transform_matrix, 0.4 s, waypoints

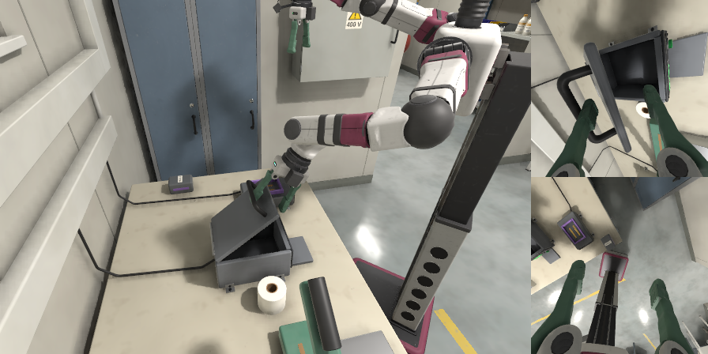R 525 39 492, 0 0 -100, 0 -100 0, 100. L 342 527 215, 35 34 -87, -62 -61 -49, 73. Camera 33 1034 700, 44 -70 -57, -84 -54 0
right matrix: 1.000 -0.001 0.001 0.525 -0.001 -1.000 0.000 0.039 0.001 0.000 -1.000 0.492; gripper: 0.100
left matrix: 0.700 -0.621 0.352 0.342 -0.714 -0.609 0.345 0.527 0.000 -0.493 -0.870 0.215; gripper: 0.073

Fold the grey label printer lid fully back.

right matrix: 1.000 -0.001 0.000 0.525 -0.001 -1.000 0.000 0.039 0.000 0.000 -1.000 0.491
left matrix: 0.707 -0.613 0.353 0.399 -0.707 -0.612 0.355 0.587 -0.001 -0.500 -0.866 0.255; gripper: 0.063
